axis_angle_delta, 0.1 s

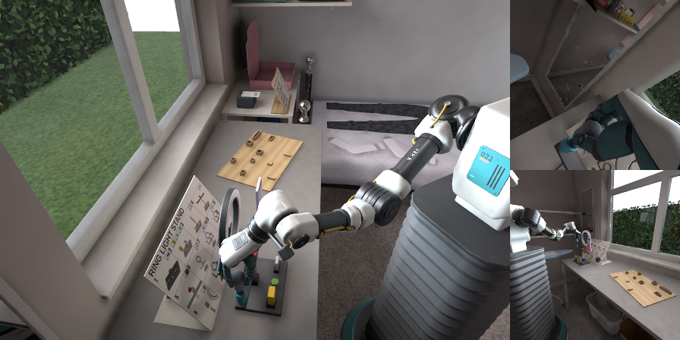R 709 -134 278, 6 -1 -100, 99 -11 6, 18, tips 34 29 125, 27 64 128, 4 59 127, -10 43 56, -22 42 51. Base. Camera 836 323 1002, -30 -72 -63, -91 42 -4

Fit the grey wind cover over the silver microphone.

position: -0.2 0.3 -0.6; rotation: 0.33 0.92 0.23 0.8; gripper: 0.3; thumb: -0.7 4.9 -2.6; index: -0.8 -3.2 -1.4; middle: 0.1 -2.4 -1.4; ring: -0.1 0.0 0.0; little: 0.0 0.0 0.0
base: 0.0 0.0 0.0
